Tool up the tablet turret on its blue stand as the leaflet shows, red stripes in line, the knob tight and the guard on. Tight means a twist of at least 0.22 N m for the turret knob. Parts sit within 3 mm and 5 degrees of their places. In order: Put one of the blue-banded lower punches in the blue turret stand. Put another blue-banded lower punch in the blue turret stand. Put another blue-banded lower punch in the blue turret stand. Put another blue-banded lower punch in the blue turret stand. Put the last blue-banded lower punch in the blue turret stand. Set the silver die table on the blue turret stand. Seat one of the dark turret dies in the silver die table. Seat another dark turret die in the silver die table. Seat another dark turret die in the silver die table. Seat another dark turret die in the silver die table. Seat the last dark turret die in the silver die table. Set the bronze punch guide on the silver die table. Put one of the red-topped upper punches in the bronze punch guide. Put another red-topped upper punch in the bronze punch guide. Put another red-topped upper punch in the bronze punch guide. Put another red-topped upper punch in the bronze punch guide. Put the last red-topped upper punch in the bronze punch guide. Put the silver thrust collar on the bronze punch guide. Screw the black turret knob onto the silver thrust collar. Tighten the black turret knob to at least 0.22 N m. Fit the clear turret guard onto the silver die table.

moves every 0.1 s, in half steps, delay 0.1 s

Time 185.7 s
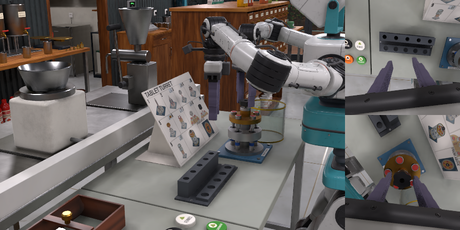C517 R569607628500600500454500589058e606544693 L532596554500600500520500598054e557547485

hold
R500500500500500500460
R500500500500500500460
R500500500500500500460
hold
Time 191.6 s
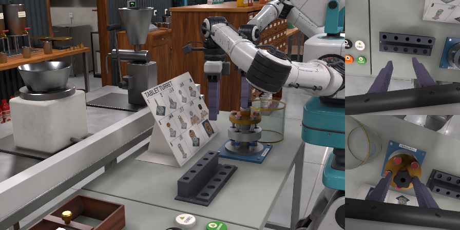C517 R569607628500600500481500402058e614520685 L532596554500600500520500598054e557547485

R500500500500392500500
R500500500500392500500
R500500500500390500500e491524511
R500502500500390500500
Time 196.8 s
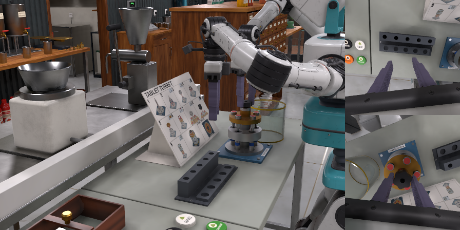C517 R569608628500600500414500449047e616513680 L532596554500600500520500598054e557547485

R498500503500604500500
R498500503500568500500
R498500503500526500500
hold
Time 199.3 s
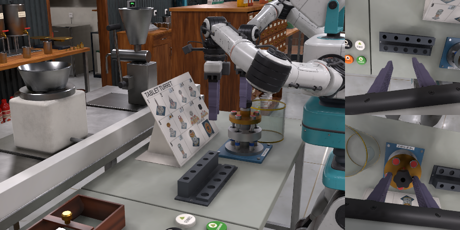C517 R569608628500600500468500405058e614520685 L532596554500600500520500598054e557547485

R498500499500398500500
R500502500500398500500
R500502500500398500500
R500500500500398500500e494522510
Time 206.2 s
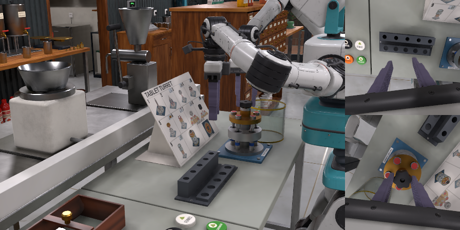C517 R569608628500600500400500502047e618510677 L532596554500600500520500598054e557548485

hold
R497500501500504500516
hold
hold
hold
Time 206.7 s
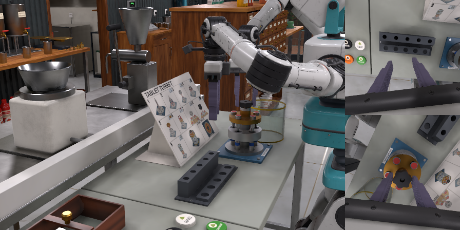C517 R569608628500600500400500504062e618510677 L532596554500600500520500598054e557548485

R500494500
R503480499
R502466504e519484500
R504464516e524484507
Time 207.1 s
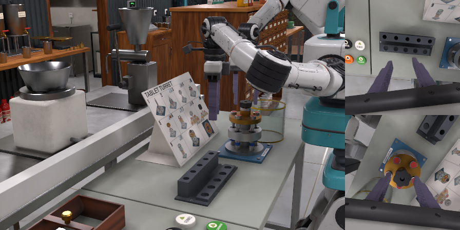C517 R569605628500600500400500504062e618509677 L532596554500600500520500598054e557548485

R509474536e527492525
R515492565
R520508587
R522518595
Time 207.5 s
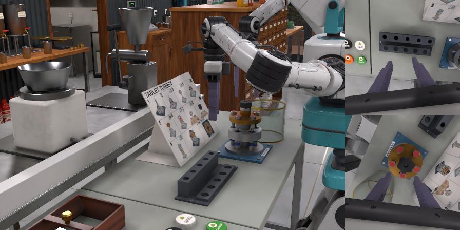C517 R572601639500600499400500505062e625507682 L532596554500600500520500598054e557547485

R522522595
R522524595
R520524591e544540566
R519520577e536550564
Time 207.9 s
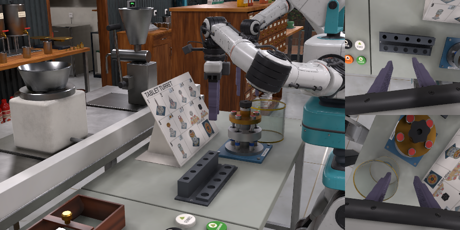C517 R577606659500600499400500504062e635512696 L532596554500600500520500598054e557548485

R514514558e527544549
R506506529e513524524
R500502507
hold
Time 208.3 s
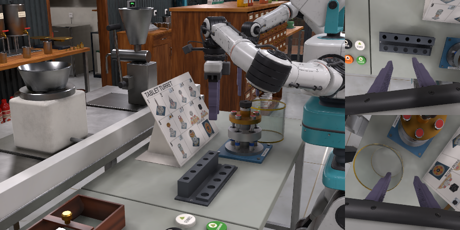C517 R579609669500600499400500504062e641521707 L532596554500600500520500598054e557547485

hold
R501530498502500501468
R502558497e482526510
R501558498e478536513
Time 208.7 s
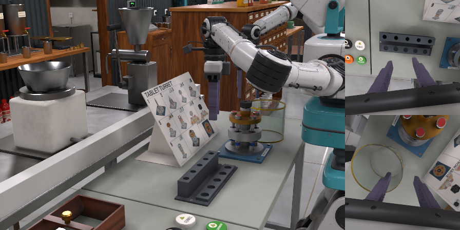C517 R579613669500600500400500504062e640521707 L533596554500600500520500598054e557547485

R500540500e485528510
R500522500
hold
hold
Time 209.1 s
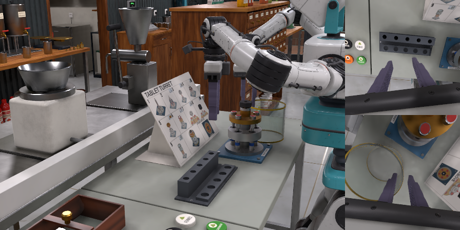C517 R579621669500600500400500504030e637527709 L532596554500600500520500598054e557547485

hold
hold
hold
R500500500500500500470
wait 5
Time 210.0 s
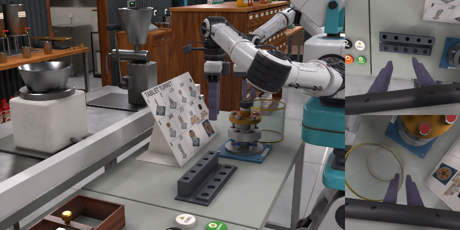C517 R579621669500600500400499504008e637527709 L532596554500600500520500598054e557547485

hold
hold
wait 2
R500470500
R498436499
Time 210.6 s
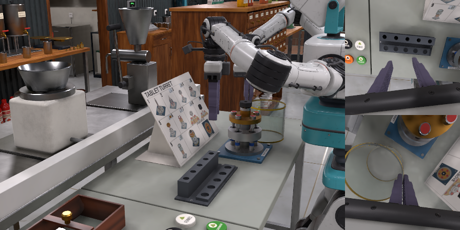C517 R579620669500600500400500504004e637527709 L532596554500600500520500598054e557547485

R498410496
R499398495
R496396491
R494398487
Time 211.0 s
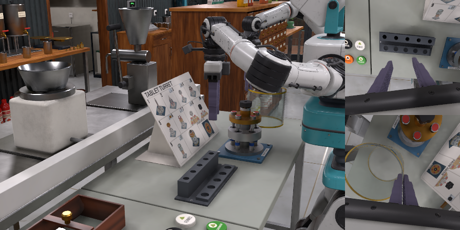C517 R579600668499600500400499504004e642522708 L532596554500600500520500598054e557547485

R489398484501500498500
R484400476e489460463
R476406467e480460455
R469416455e470464449
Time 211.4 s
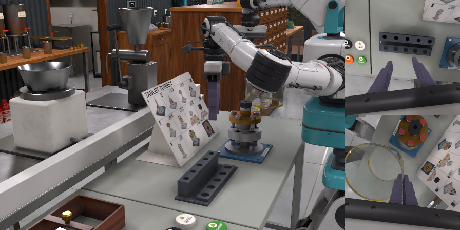C517 R576578664500600500400500504004e642514702 L532596554500600500520500598054e557547485

R459438440
R450460428
R443474421
R442482418
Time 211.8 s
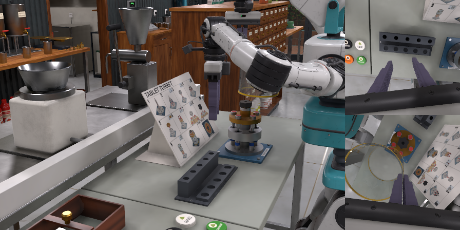C517 R566566650500600501400500504004e632508690 L532596554500600500520500598054e557547485

R443486416
R444492419
R455506435
R469516455
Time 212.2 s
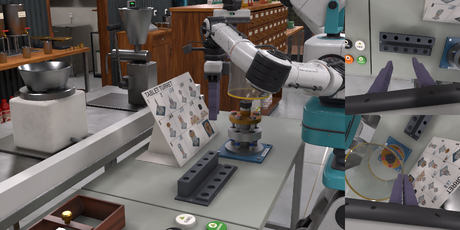C517 R553564633500600501400500504004e618507673 L532596554500600500520500598054e557547485

R483512478
hold
hold
hold
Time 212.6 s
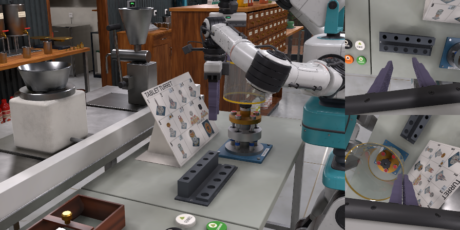C517 R550566628499600501400499504004e614509668 L532596554500600500520500598054e557547485

R501528503500500493500
R500558504499500490500
R500578504498500492500
R503582502
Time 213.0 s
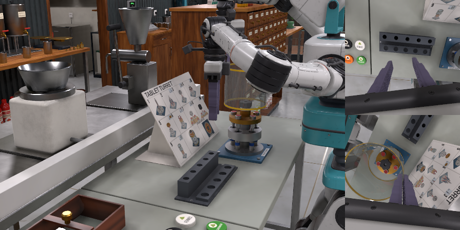C517 R550575629503600500400503505004e612511669 L532596554500600500520500598054e557547485

R504584500e490518513
R503586499
R501586498
R502584501
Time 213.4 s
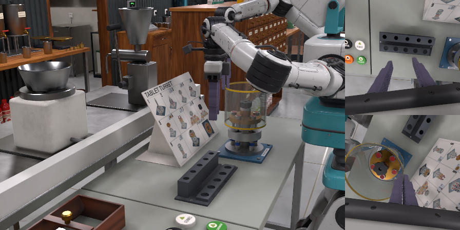C517 R550594629503600499400503504004e609516672 L532596554500600500520500598054e557548485

R502578501
R503570499
R503552499
R502534501
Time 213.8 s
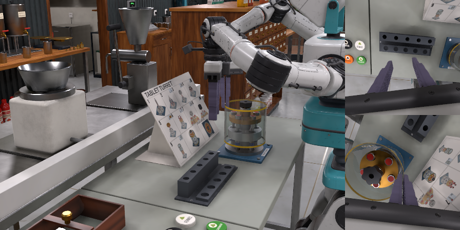C517 R550611629503600499400503505004e605522674 L532596554500600500520500598054e557547485

R501524498
R501522498
R502514501
R502502501
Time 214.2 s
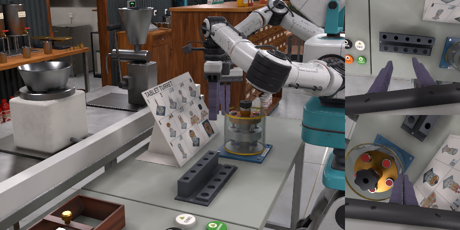C517 R550617629503600500400503504004e603525674 L532596554500600500520500598054e557547485

hold
hold
R500500500500500500510
hold
R502498501
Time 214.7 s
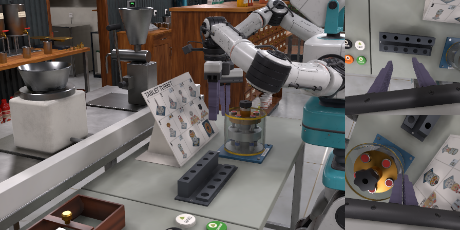C517 R550617629503600499400503504004e603525674 L532596554500600500520500598054e557547485

hold
R500496500
R498482499502500501500
R501464503501500505500
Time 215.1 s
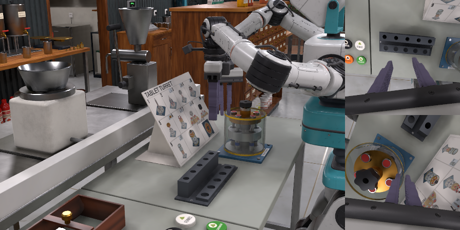C517 R550617629503600499400503504014e604525674 L532596554500600500520500598054e557547485

R511448516
R526440534
R541442555
R554448573
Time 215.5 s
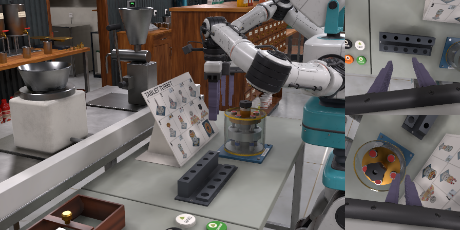C517 R553606633500600500400500504014e609519678 L532596554500600500520500598054e557548485

R560454578
R563456582
R563456582
R562458579
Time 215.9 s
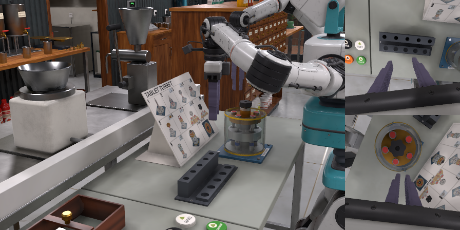C517 R566596649500600500400500504014e626514692 L532596554500600500520500598054e557548485

R554464570
R541472555e556498527
R523484532
hold
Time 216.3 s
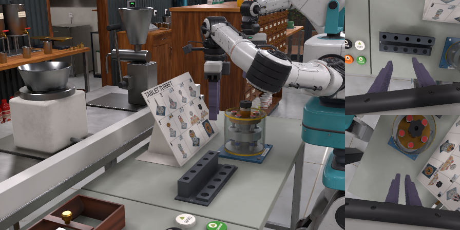C517 R577588664500600499400500504014e642514702 L532596554500600500520500598054e557547485

hold
R500500500
hold
hold
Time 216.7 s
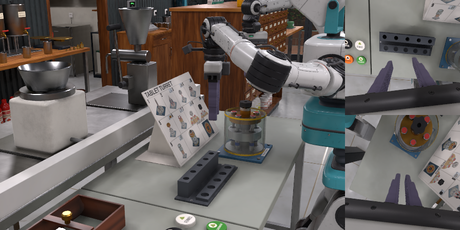C517 R578587665501600500400501504014e643514702 L532596554500600500520500598054e557547485

hold
hold
hold
hold
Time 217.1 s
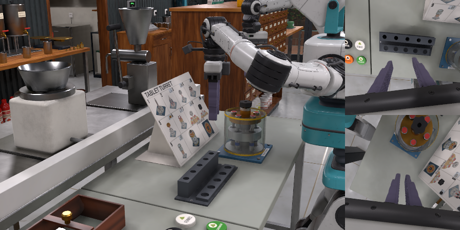C517 R578587665501600500400501504014e643514702 L532596554500600500520500598054e557547485

hold
hold
hold
hold
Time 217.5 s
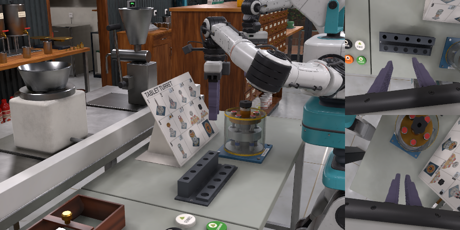C517 R578587665501600500400501504014e643514702 L532596554500600500520500598054e557547485

done
